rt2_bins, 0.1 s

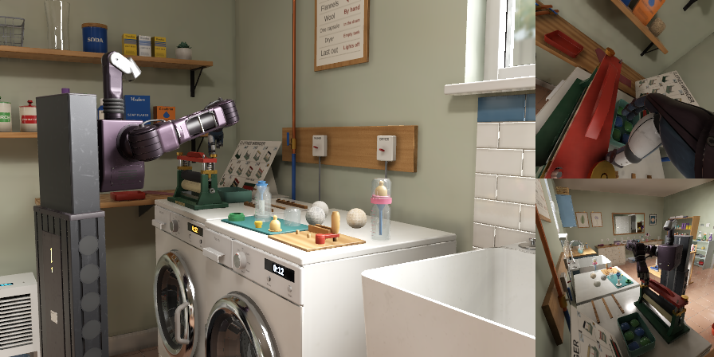R 557 124 1069, 0 0 -100, 58 82 0, 61, tips 11 4 105, 20 77 105, 5 78 105, -8 34 56, -18 33 50. Base. Camera -746 -1478 1157, 71 70 -9, 70 -71 0

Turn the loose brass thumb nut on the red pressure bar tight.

0 129 127 128 128 128 128 42 128 128 128 128 128 128 128 128 128 128 128 128 128 128 128 128 128 128
